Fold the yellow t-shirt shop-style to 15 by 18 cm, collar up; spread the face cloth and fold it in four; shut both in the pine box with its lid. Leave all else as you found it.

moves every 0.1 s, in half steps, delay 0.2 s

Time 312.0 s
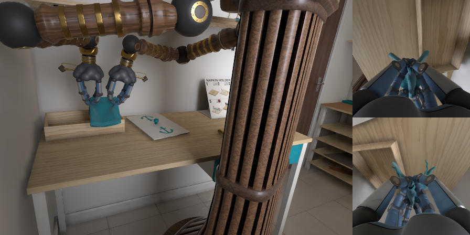C519 R429574513473596498461487409007t500493679i513503679m499520678r480502678e512518597 L400573502491599507409489540008t500505681i509496681m500478677r481498678e404497394

R455514457491494512500e483518472 L460508450492494510500
R455520455489494511500 L458514449490494509500
R455524457492494510500 L457520451490494509500
R456532459492494510500 L458526454490494509500
R457534462491494512500 L460528459490496509500
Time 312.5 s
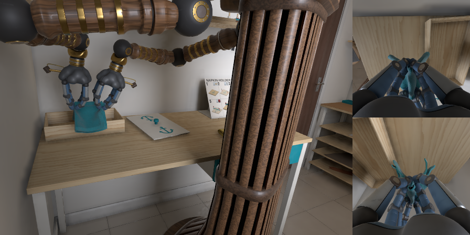C519 R415578500466594490468478408006t500493679i513504679m499520678r480502678e506521588 L387576488484599498408486536008t500505681i509496681m500478677r481498678e406494386

R462536470491494512500 L463530468491496507500
R468536479492494510500 L466530476493494508500
R473536487494496509500e498518484 L474532483494496509500
R480536492497498507500 L480534490496498509500
R484532496500498506500 L485530494497498507500
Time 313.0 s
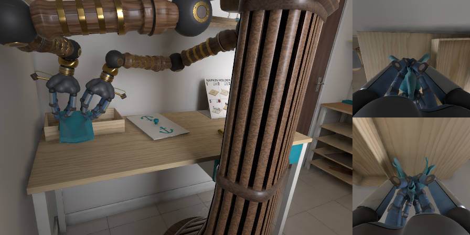C519 R404588492461590482474470408006t500494678i513504679m499520678r480502678e504528580 L376585478478597490407482533007t500505681i509496681m500478677r481498677e407495383

R490526498500498504500 L491524496498498506500
R496518500499498504500 L494514498
R499512502 L496508499
hold
hold
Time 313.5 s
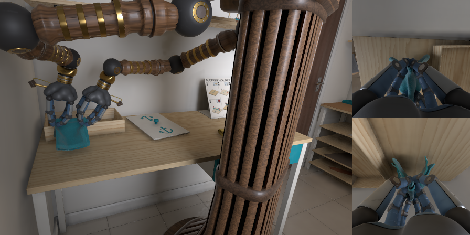C519 R399595490458589480477469408006t500494678i513504679m499520678r480502678e503531578 L372592476474596488408479532007t500505681i509496681m500478677r481498677e407499385

hold
hold
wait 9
R503500503 L501500503
R502502507 L500502504
R500504511 L499504508
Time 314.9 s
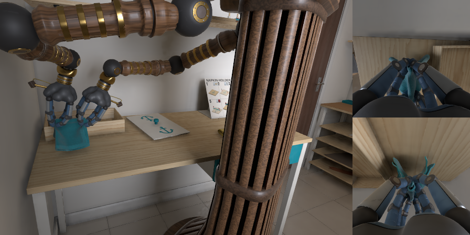C519 R399596490458589480477468408006t500494678i513504679m499520678r480502678e504531578 L372592476474596488408479532007t500505681i509496681m500478677r481498677e407499385

R499506514 L497506512501498503500
R496508520501500503500 L496508516
R495510524 L494508521
R493508529 L492506527
R489504534497498501500 L488502532497500501500
